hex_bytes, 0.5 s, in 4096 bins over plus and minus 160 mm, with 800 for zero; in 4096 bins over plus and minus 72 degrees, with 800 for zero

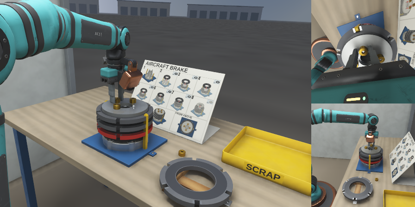R -136 307 859, 0 100 0, 64 0 77, 31. Camera 482, 1 35 94, 100 -4 0

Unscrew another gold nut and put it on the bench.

8037FC8017FD80440EFF8
